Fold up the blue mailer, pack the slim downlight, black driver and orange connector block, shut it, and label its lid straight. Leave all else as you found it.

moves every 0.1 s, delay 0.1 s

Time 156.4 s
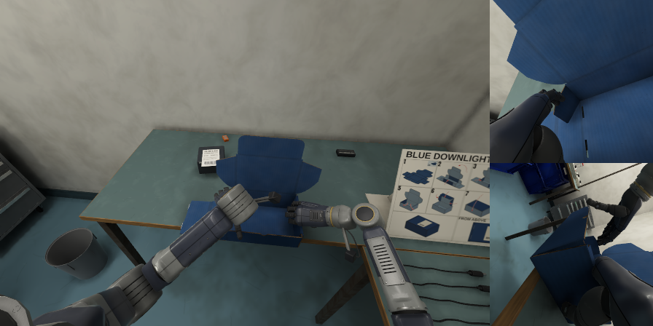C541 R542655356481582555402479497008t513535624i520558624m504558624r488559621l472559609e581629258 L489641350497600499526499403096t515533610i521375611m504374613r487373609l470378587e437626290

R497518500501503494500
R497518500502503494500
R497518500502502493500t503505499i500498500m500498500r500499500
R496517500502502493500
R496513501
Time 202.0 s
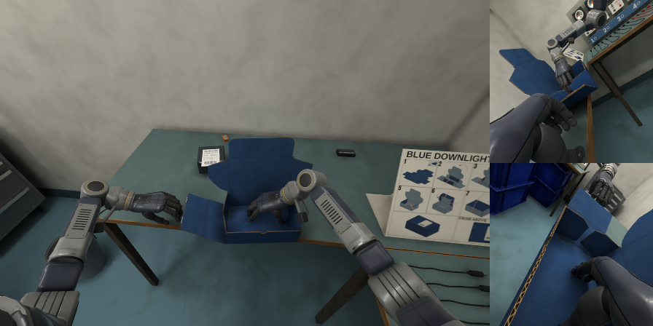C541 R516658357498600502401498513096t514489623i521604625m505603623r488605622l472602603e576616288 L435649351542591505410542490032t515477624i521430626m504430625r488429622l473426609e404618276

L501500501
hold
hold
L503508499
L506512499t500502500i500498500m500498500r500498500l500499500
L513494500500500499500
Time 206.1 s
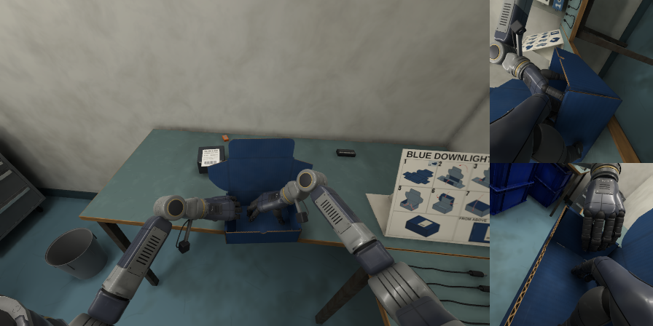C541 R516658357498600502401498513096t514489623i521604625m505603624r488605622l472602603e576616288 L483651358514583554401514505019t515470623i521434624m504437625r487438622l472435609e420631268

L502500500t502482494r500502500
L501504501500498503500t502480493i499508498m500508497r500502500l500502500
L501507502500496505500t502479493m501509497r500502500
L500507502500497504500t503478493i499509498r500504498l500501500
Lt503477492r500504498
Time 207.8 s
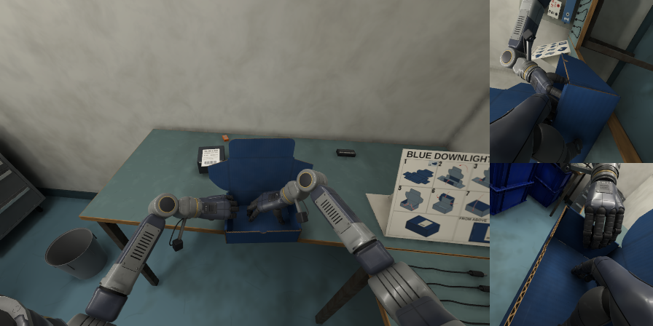C541 R516658357498600502401498513096t515489623i521604625m505603623r488605622l472602603e577615288 L482651359527581553404524512011t516466623i521439624m503441625r487441622l472439609e420630268

Lt503467484i500510497
Lt503466483r500504498l501503499
L504497499500498501500t503465482i499508497m500511495r500505498l501503499
L505498499500497504500t503464481i499509497
L505499499500496505500t503464480i499509496
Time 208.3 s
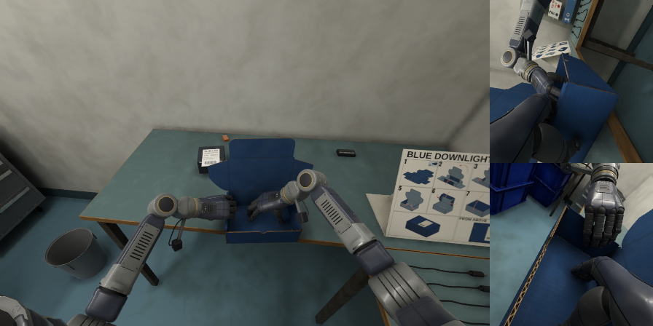C541 R517658357498600502401498513096t515489623i521603625m505603623r488605622l472602603e577616288 L482651359527580553404524512004t517463623i521444623m504444624r488443621l472440609e420631268

L505499500500496504500t504463479i500510496m502511494
L505500500500496503500
L505500500500497503500i500509496
hold
hold
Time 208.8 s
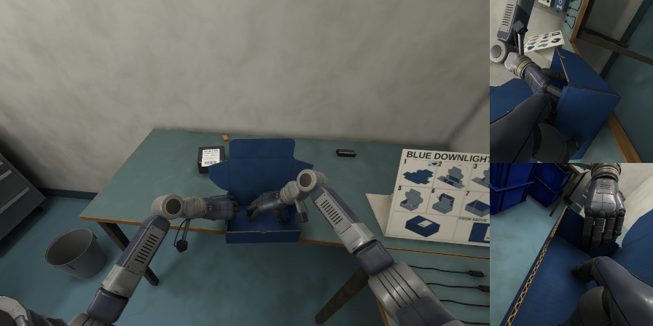C541 R516658357498600502401498513096t514489623i521603625m504603623r488605622l472602603e577616288 L482651359515583554401514506004t516463623i521445623m505445624r488444621l472441609e420631268

Li499508497
hold
Lt503466482i499506498
Lt501473487i500502499m500508496r501503499l501501500
Lt500481492i500498500m500506497r500502499
L504505501t499485495i500496502m500505498r500502500
L503509502500501499500t499488496i500495502m500504498r500501500e499499500
L503513502500502498500t499490497i500501500m500503499l501500500e499500499
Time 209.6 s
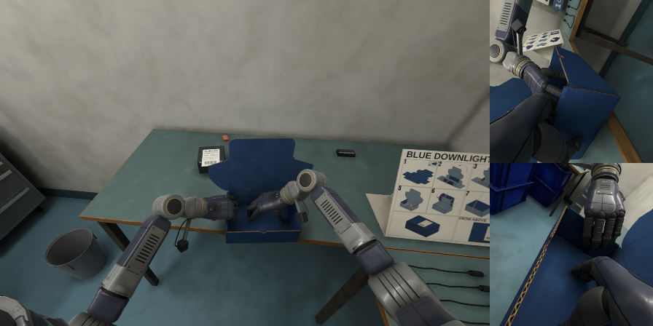C541 R517658357498600502401498513096t514489623i521603625m504603623r488605622l472602603e577616288 L482652359515582555401514505005t516464623i521442624m504445624r488444621l473441609e420631268

L502516502499502497500t500492498
L503516502499502496500t502493498i500502499m500503499
L503514502499502496500t504493498
L502514501499502497500t504493498i500498500m500501500l499500500
L502516501
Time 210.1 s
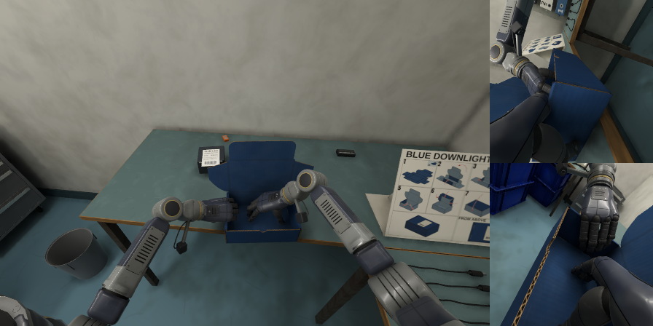C540 R516658357498600502401498513096t514489623i521604625m504603624r488605622l472602603e576616288 L482655360520581555402519508007t512466623i521443624m504445624r488444621l473441609e420631268

L503517501500500503500t504493499
L503516501501498505500
L503516501501498506500
L504517501501498506500
L504516502501498506500m500502499r500501500
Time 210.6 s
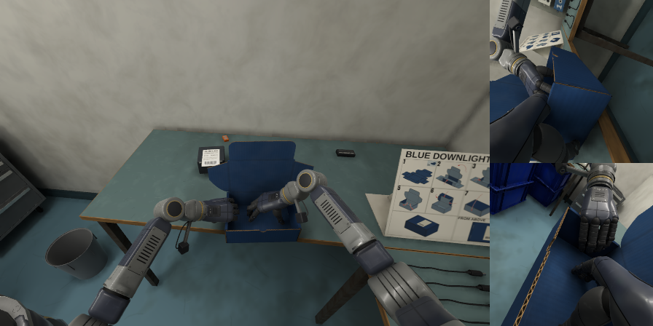C540 R517658358499600502401498513096t514489623i521604625m503604624r488605622l472602603e576616289 L482656360516583553401516505008t512465623i521441624m504444625r488443621l472441609e420631269

L504515502502497506500m500503499
L504511502502498505500
L503506501
L502501501
L502498501502501499500
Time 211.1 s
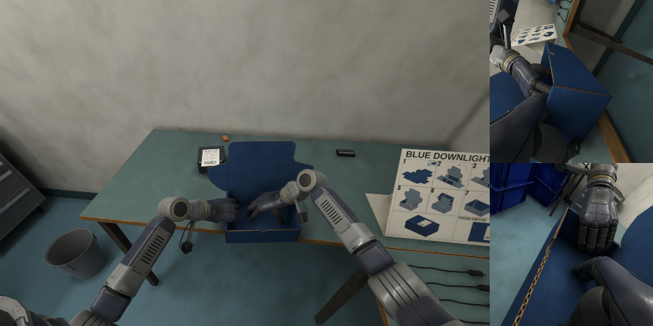C540 R516658357498600502401498513096t514489623i521604625m504604624r488605622l472602603e576616288 L482656360509584553400509502008t513466624i521441624m504445625r488444621l472441609e420630269

hold
Lt501492498
Lt500492498
hold
R501510497t501501501 Lt500489497i500502500r500501500
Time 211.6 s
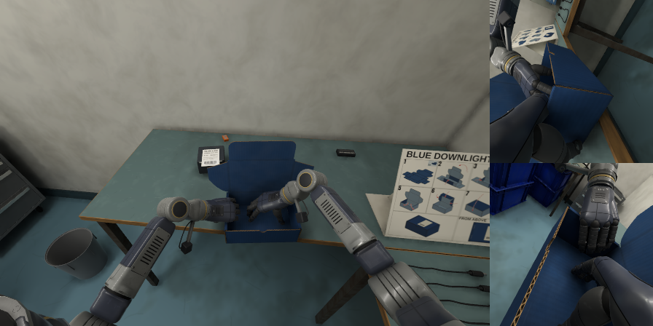C541 R516658357498600502401498513096t514489623i521604625m504603623r488605622l472602603e576616288 L483656360510583554401510503009t515467624i521441624m504445625r488444621l472441609e421631268

R501504497 Lt501479492i500507498m500505498r500502499l500501500
R501497498t501500500i500501500m500502502r500501500 Lt503469486i499513496m501508497r500504499
R500492498t501498499i500502499m500502501l500502499 Lt503469486i499511496l500502500
R501488498t500506501i500496501m500494501r500496500l500496502e504493504 Lt503470486m501510495r501504498
R505479495504499500500t500514501i500489500m500488500r500488500l500490505e510496499 Li500510496r501505498
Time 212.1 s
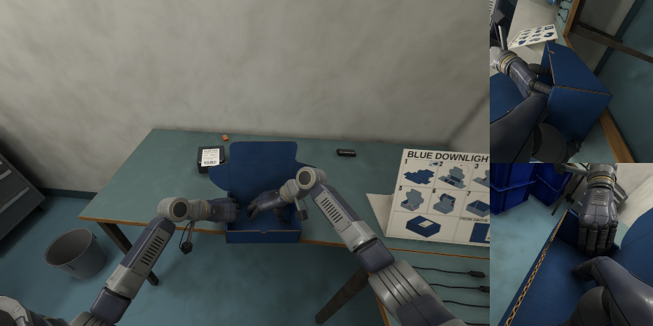C541 R516655356501600500401501513096t515489623i521603625m504605625r488606622l472603603e577615288 L483656359510583554401510503004t514464623i520445623m505445625r487444622l472442609e421631267

R510470493507497501500i500491500m500488500r500488500l500492504 Lm500511495l501502500
R512467492509497502500i500493499m500489500r500488500l500492503 Lt502471486
R512468493509497502500t500506500i500492499m500488500r500488500l500489502
R514474494510496502500t500501499i500490500m500488500r500488500l500489501
R516480496512495502500t500501498i500489500m500488500r500488500l500486500
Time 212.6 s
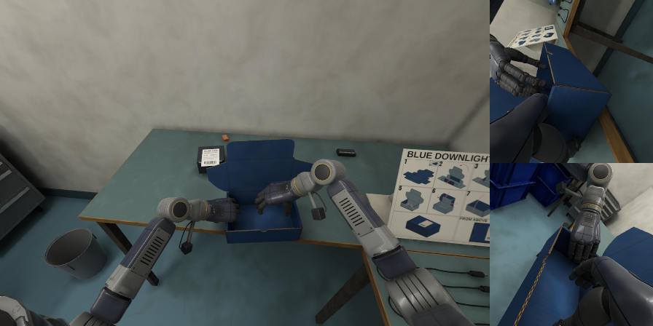C541 R522639353498599515400497508066t515506626i521587625m504586625r488586622l473586609e583614284 L483656359510583554401510503004t514464623i521445623m504445625r488445621l473444609e421631267

R519489498514495503500t500508499i500488500m500488500r500488500l500488500
R522497499515495504500t500510500i500488500m500488500r500488500l500487500
R523501500516494504500t500511500i500487500m500489500r500489500l500494500
R523501500516494504500t500511500i500494500m500494500r500495500l500495500 Lt501471486l500502499
R521504501515494503500t499511500i500495500m500497500r500496500l500498500
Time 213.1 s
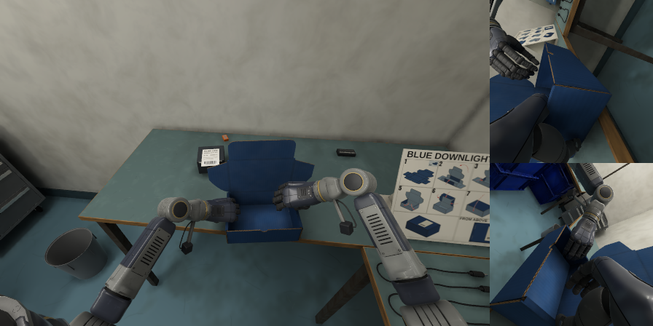C541 R533635354488590541401489495036t515517625i521569626m504568626r488568622l473570609e587620273 L483656359510584554401509503004t514464623i521445623m504446625r488445621l473444609e420631268

R517509503512495502500t500501500m500499500
R510519506507497501500t500507498i500493498m500497499r500499500
R503529508t500504500i500499500m500499500e496503496
R499533510500500500500t501511498i500496499m500498499e496501501
R499531510t502520494i500491497m500495498e496501504 Lt500471486m501511494l501500500
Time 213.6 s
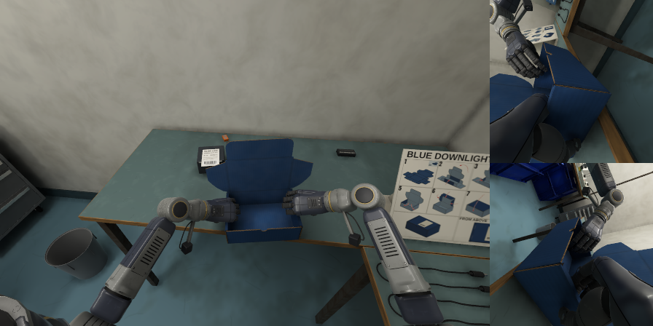C541 R539645358482583553402487487022t515527624i521564625m504565625r488566622l473568609e585625265 L483656359510584554401510503004t514464623i521445623m504446625r488445621l472445609e420631268

R499519506t500500501i500502500m500501500
hold
Rt499492503
Rt499496501
Rt500499500
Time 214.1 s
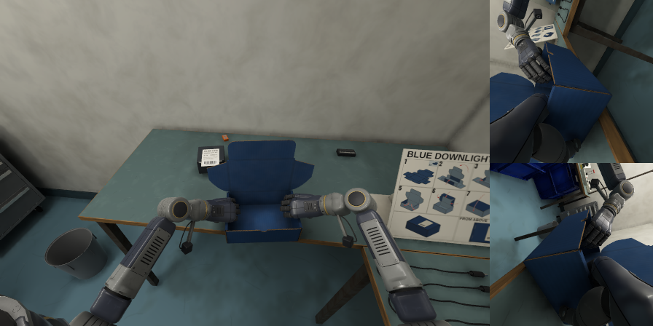C541 R539652361483583553402487488022t515528625i521565625m504565625r488566622l473568609e584625266 L483656359510584554401509503004t514464623i521446623m503446625r488445621l473444609e420631268

hold
Rt500501499
Lt499470486
R500499499
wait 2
R500501500t500504500i500496500m500495500r500495500l500495500
R500503501
R500502501500499500500i500496500m500495500r500495500l500495500
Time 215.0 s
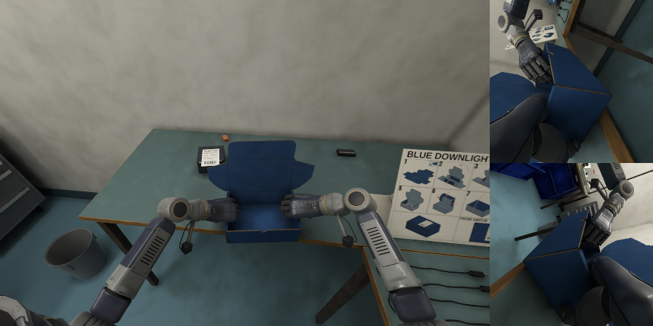C541 R539652361483583553402487488019t515529624i521564625m504563625r488564622l473565609e584625266 L483656359510584554401510503004t513464623i521446623m503446625r488445621l473444609e420631268

Rt500498500i500496500m500495500r500495500l500495500 Ll499500500
R499502499500499501500i500496500m500495500r500495500l500496500 L500500499t497477490i500506497m501509495r500503499
R500504499500499502500i500496500m500495500r500495500l500495500 Lt497479492i500505498
R501507499500499503500i500496500m500495500r500495500l500495500
R501508499501498503500i500496500m500495500r500495500l500495500 Li500505498l501501500
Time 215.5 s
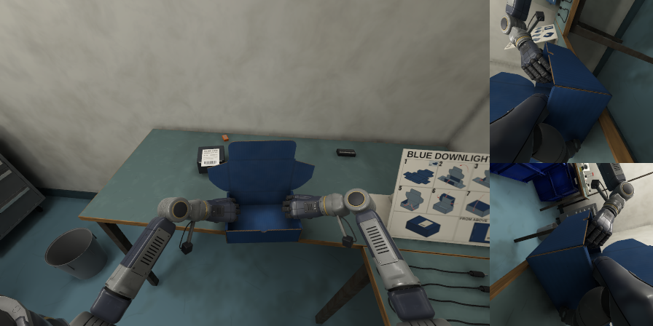C541 R539654361480583553402485486013t515528624i521558625m504555625r488556622l473558609e584625267 L483656359510584554401510503004t513465624i521445623m503446625r487445621l472444609e420631268

R501509499500498504500i500495500m500496500r500495500l500496500 Lt497477491i500506498
R501510499500498503500i500495500l500497500 Lt498474489i500507497m501510495r501504498
R501512499500498502500t501504500i500500499r500496500l500496500 Lt499471487i499509496m501511494r501505498
R502514500t501509499i500499499m500499499 Lt499470486i499510496l500502499
R502515500501500498500t502512498i500499499m500499499 Lm502512494
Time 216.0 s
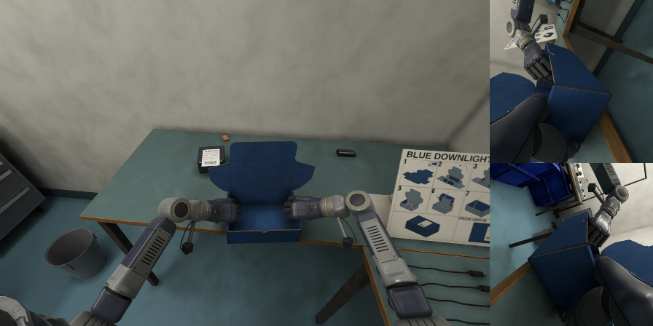C541 R539656362474582551403480484010t514526625i521552625m504551625r487550622l473552609e584625268 L483656359510584554400509503004t513464624i521445623m503446625r488445622l472444609e421631269

R501515500502502495500r500498499
R500515500502502495500
R500514500502502495500
R499514500502503496500
R499512500502503497500
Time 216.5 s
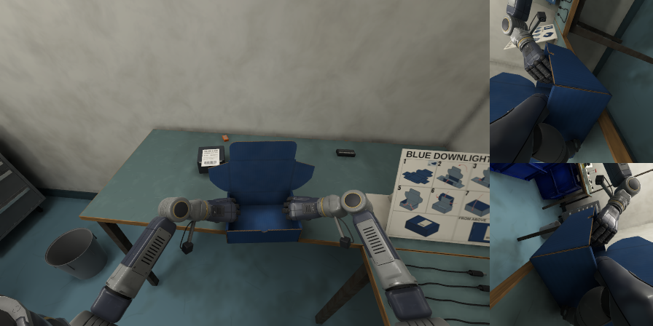C541 R539656362484584552401489488006t513530624i521552624m504551625r487551623l472552610e583625268 L483656360509584554400509503004t513464624i521445623m505446625r488445622l472444609e421631269

R499508499502501498500
R500503499
R500499499
R500497500501500501500t502508498
R500497499 Lt498471486l501501500
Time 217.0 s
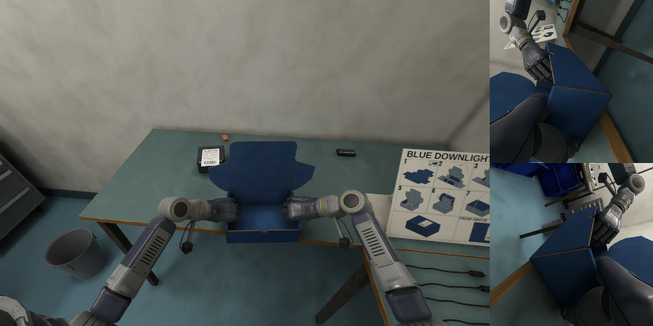C541 R539656361486584553401491489006t514530624i521552625m504551625r487551623l472552610e583625266 L483656359509584554400509503004t513464624i521445623m505446625r488445622l472444609e420631268

R500497499
Rl500499500
hold
Rt501506498r501498499 Lt498473488i500509496m500511494
Rt500502500m500499500r500499500l500499500 Lt497476489i500507496r501504498
Rt500499500i500501500m500501500r500501500l500501500 Lt496478491i500506497m500510495
Rt500498500i500503500m500502500r500502500l500502500 Lt496480492i499505498
Rt500497500i500504500m500504500r500504500l499504500 Lt496481492m500509495r500503499l501501500
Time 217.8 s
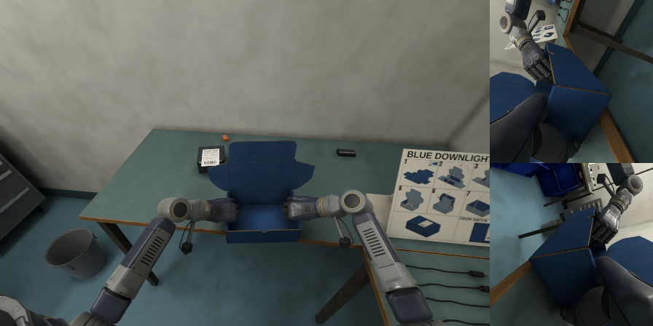C541 R539655361486584553401491489008t514529624i521552625m504552625r487551623l472552610e583626266 L483656359510583554401510503004t513464624i521445623m505446625r488445621l473444609e420631268

Rt500496500i500505500m500505500r500505500l500505500 Li499504498
Rt501495500i500511501m500513500r501511499l500515500 Lt496482492
Rt501499500i500510501 Lt496482493
Rt501502500r500509499l500508499 Li500504499
Ri500503500r500506500l500503499
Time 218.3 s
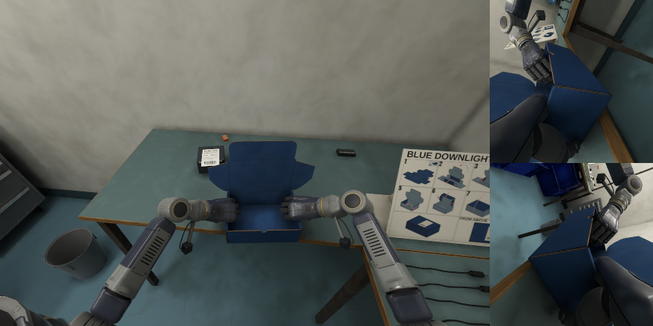C541 R539655361486583553401490489024t514524624i521563625m504564625r488562622l472566610e583626266 L483656359510584554401510503004t512465624i520445623m505446625r487445622l473444610e420631268

Rr500503500 Lt496483494m500508496
Ri500501500 Ll500501500
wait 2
R500497497
R503481487
R506465477500501501500t500496500i500504500m500504500r500504500l500504500e507501487
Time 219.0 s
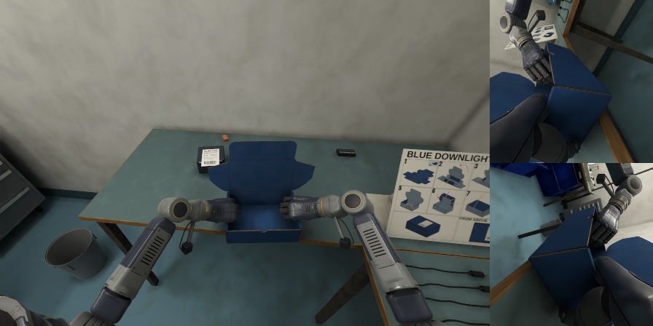C541 R539655361486583553401490489025t515527624i521566625m504566625r488567622l472569609e583626266 L483656359510584554401510503005t512465624i520445623m504446625r487445622l473444610e420631268

R509462475495505502500t500488500i500513500m500513500r500512500l500513500
R511467478489511504500t500480500i500520500m500520500r500519500l499520500 Lt497486495i500502499
R515474483484517506500t500479500i500521500m500520500r500516501l500518499 L502500500t498488496i501500500m500507497r501502499
R518479487479522508500m500514500r500514500l501510498 L505500500501502499500
R519481489476525509500l501505498 L510500499501503499500t498487495m501507496
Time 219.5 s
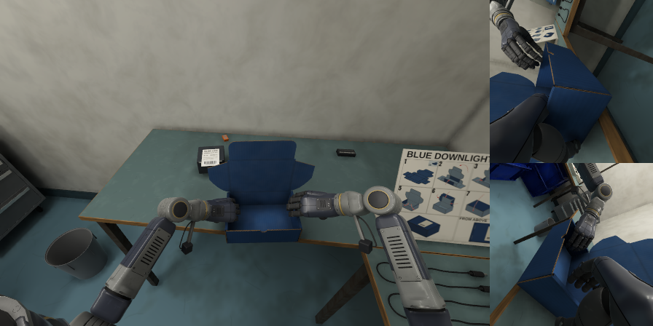C541 R545638349489590543401484507062t515509625i521586626m504585625r488584622l471589609e586626260 L483656359510584554401510503005t512465624i521445623m504446625r488445622l473444610e421631268

R519483488477526509500r500505499 L513500499500504500500t498485495i500502500m501508496r500502499
R520487486480527507500t500494500i500506500m500506500r500507499l499507497 L516500499500505500500t499483494i499503499
R520491483484529505500 L517500498501505499500t499482494i499504499l500502499
R521497479489532502500i500504500l499507497 L516500498501505499500t499482493
R521502475492534498500e484514472 L514500499500504500500i500503499m501508496e498495512
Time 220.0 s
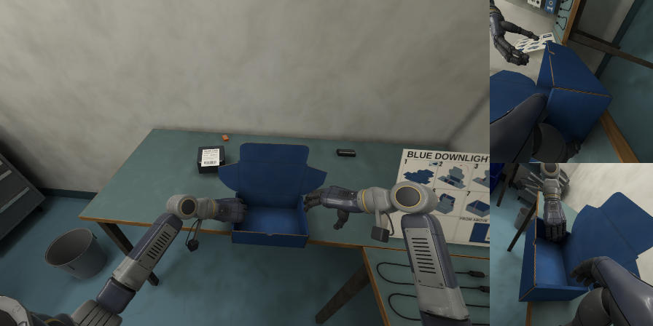C541 R555631342489598513418483555081t515499625i521595626m504595626r488595622l473592608e588626258 L489656359514584553401510510005t512466624i521445624m504446625r488445621l472444610e420629272

R520504474494534497500e479514473 L510500499500503500500e498495510
R520504475494534496500 L507500499501502499500l501501500
R520505476494534496500 L504500499
R519504477494532497500
R512502485496520498500
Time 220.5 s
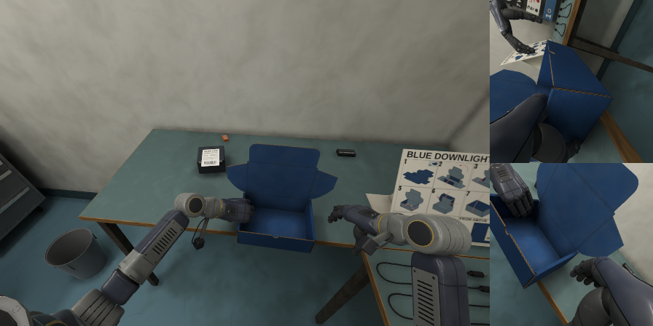C541 R568632328498600503475496597086t515496625i521597626m504597625r488598621l473596607e575634245 L496656359517583553402510516005t512465624i521446624m504446625r488444621l472443610e420628277

hold
hold
hold
hold
R500500499
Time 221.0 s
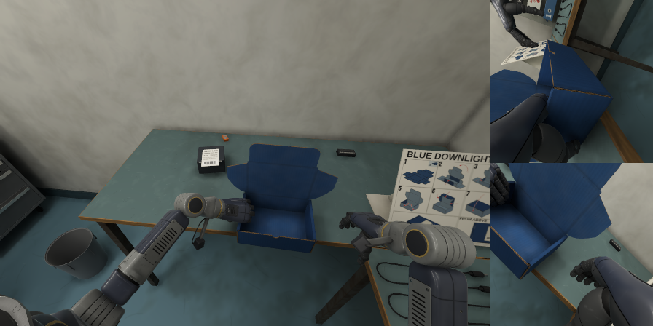C541 R571633324500600500492500600086t515496625i521597626m504597625r488598621l473596607e572635243 L496656359517583553402510516005t512465624i521446624m504446625r488444621l472443610e420628277

hold
R500499500
R501498501501501499500
R502497502
R502495503502501499500e498500505
R503494505503502498500e496501507
